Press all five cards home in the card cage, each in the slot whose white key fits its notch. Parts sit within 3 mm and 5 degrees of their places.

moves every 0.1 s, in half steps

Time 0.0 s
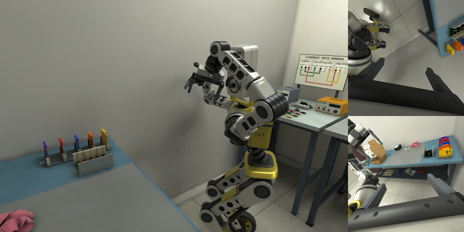C520 R532564562459538417414514549110e574601646 L532556480477592532405473512110e583550419

hold
Re488510493
Re467522478
Re454532468
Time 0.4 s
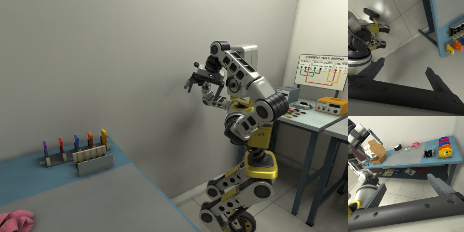C520 R532564562459538417414514549110e571603644 L532556480477592532405473512110e583550419

Re449532460
Re448530455
Re448528450
Re454520452
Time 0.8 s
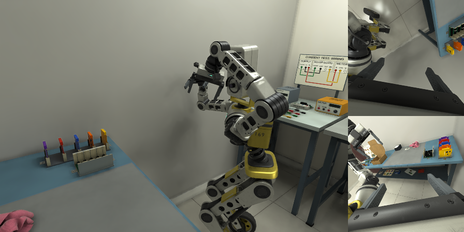C520 R532564562459538417414514549110e560610635 L532556480477592532405473512110e583550419

hold
hold
hold
R500498500 L500498500
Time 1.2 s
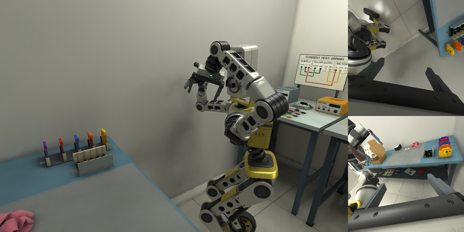C520 R532564562459538417414514549110e557611631 L532556480477592532405473512110e583550419

R500492500e498494499 L500492500e500492500
R500482500e499484497 L500482500e500482500
R500472500e500472500 L500472500e500472500
R500462500e500462500 L500462500e500464500
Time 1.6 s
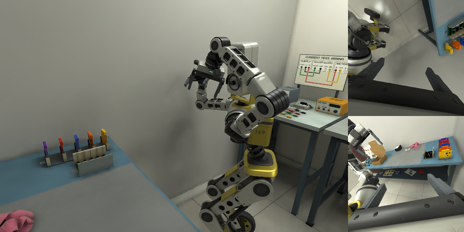C520 R532559562459538417414514549110e557608631 L532552480477592532405473512110e583547419

R500452500e498452499 L500454500e501456503
R500448500e498448499 L500448500e500452504
R500454500e500454500 L500452500e499454502
R500456500e500456500 L500454500e500456500
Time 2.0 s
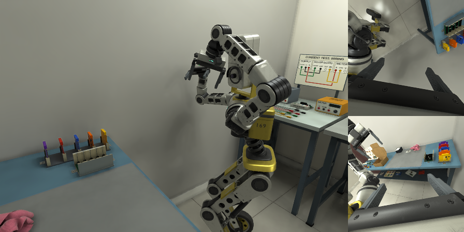C520 R532550562459538417414514549110e556597631 L532542480478592532405473512110e583537420

R500456500e500456500 L500458500e500458500
R500458500e500460500 L500460500e500460500
R500462500e500464500 L500464500e501462498
R500462500e500462500 L500460500e500460500
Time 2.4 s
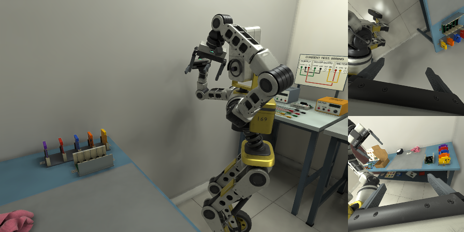C520 R532541562459538417414514549110e556588631 L532534480478592532405473512110e583528420

R500462500e500462500 L500460500e500460500
R500460500e500458500 L500460500e500460500
R500460500e500460500 L500462500e501460498
R500456500e500456500 L500458500e500458500
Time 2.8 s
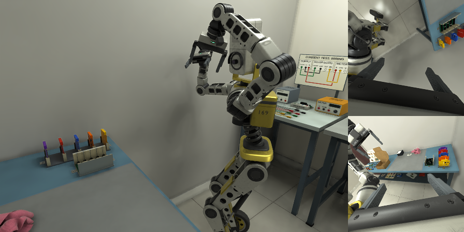C520 R532531562459538417414514549110e556580631 L532524480478592532405473512110e583519420

R500458500e500458500 L500458500e500458500
R500460500e500460500 L500458500e500458500
R500460500e502460501 L500460500e500458500
R500458500e500458500 L500460500e500458500
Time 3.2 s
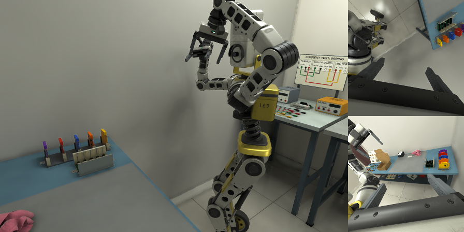C520 R532522562459538417414514549110e556571631 L532515480478592532405473512110e583510420

R500458500e500458500 L500458500e500458500
R500460500e500462500 L500460500e498460499
R500468500e502468501 L500468500e500464496
R500478500e504478500 L500478500e500472493
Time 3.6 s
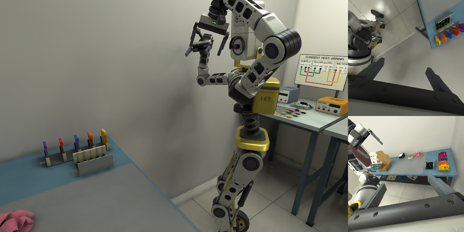C520 R532514562459538417414514549110e556562631 L532507480477592532405473512110e583502420

R500488500 L500488500
hold
R500500500
hold
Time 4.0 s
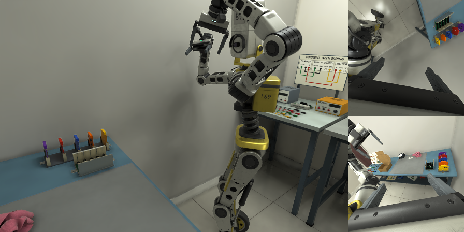C520 R532514562459538417414514549110e557561631 L533506480477592532405473512110e583500419

hold
B500500501
B500500506
B500500514
B500500523
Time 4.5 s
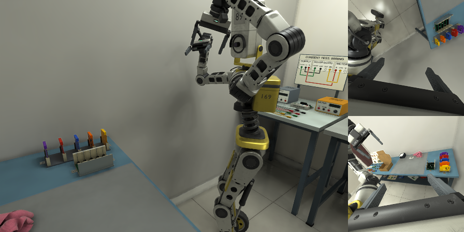C520 R531514560461538416413514547110e555561630 L534506478477592531404473509110e585500419

B500500532
B500500541
R498500499 L501500498 B500500549
R499500497 B500500556
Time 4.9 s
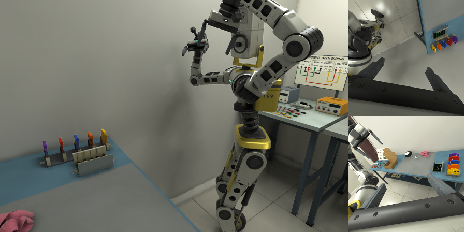C520 R528514552470538412408514537110e543561623 L539506470473592529404472499110e597500417

B500500562
B500500568
B500500573
B500500577
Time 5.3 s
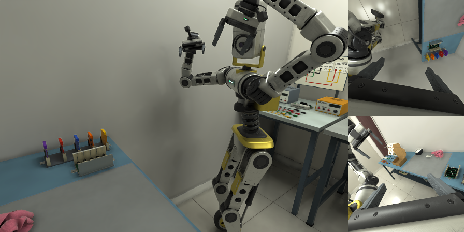C520 R524514536488538408403514518110e524561609 L551506458468592523406473480110e618500418

B500500580
B500500582
B500500583
B500500583
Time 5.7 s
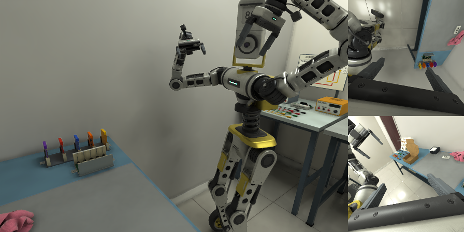C520 R524514514514538409401514491110e506561587 L571506446463592514415472455110e644500424

B500500583
B500500581
B500500578
B500500574
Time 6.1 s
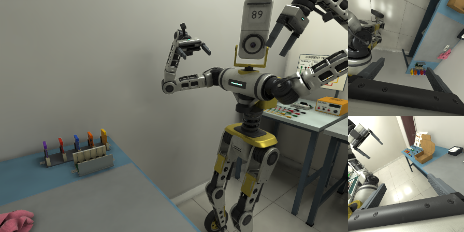C520 R529514495535538414406514468110e494561562 L591506441461592504428472436110e667500436

B500500569
B500500563
B500500557
B500500550
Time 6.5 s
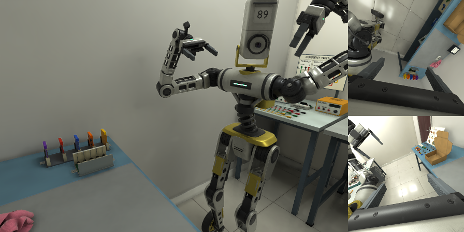C520 R536514481550538422414514452110e489561540 L606506439461592497441472424110e683500450

B500500543
B500500535
B500500526
B500500516
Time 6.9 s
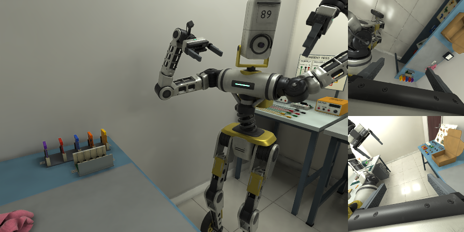C520 R540514475557538427419514444110e488561527 L615506440461592493448472419110e690500459

R497500501 L498500499 B500500507
B504500502
R499500502 B513500500
B524500500
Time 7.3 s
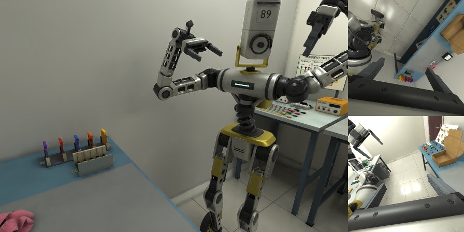C520 R539514474557538428419514443110e487561524 L614506439461592493449472419110e689500458

B534500500
B544500500
L498500499 B552500500
B558500500
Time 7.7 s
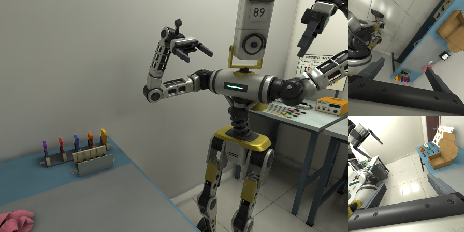C520 R525514458557538428419514443110e475561512 L599506424461592493449472419110e677500445

B563500500
B567500500
B569500500
B568500500
